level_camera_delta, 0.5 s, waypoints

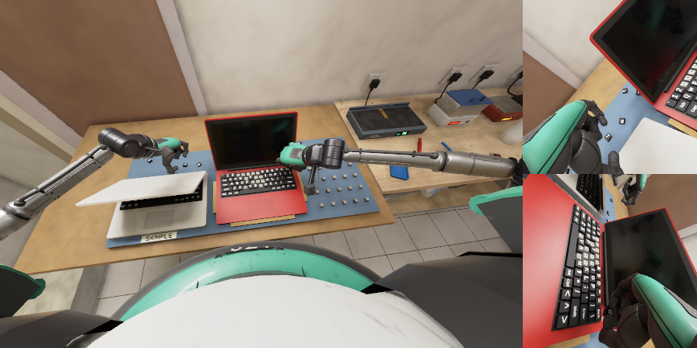R 106 539 371, 15 94 30, -90 0 44, 5, tips 18 32 107, 18 59 109, 6 44 68, -10 42 61, -21 40 55. L -280 513 365, 4 100 -7, -26 -6 -96, 27, tips 16 -18 106, 16 -77 108, 7 -43 74, -10 -41 66, -21 -39 59. Base. Head -7 58. Camera 1465, 0 85 53, 100 0 0

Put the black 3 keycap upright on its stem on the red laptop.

R424507496500462500496t499502498i501496498m500500500r500500500l500500500 L400536540505424489501t499501500i500500500m500500499r500500500l500500499 B500500500 E500500
